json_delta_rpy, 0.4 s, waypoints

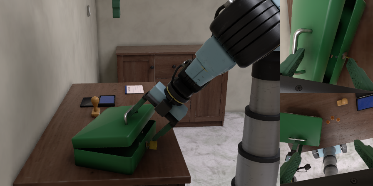R 482 -69 1244, 0 0 -100, 0 -100 0, 110. L 409 120 941, 62 -24 -75, -70 26 -67, 87. Camera 458 889 1287, -5 -95 -31, -100 5 -1

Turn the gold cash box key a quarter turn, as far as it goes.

{"right": {"position": {"x": 0.0, "y": 0.1, "z": 0.1}}, "left": {"position": {"x": -2.4, "y": -7.9, "z": -6.0}, "rotation": {"roll": -1.9, "pitch": -4.6, "yaw": -0.2}, "grip": 0.80}}
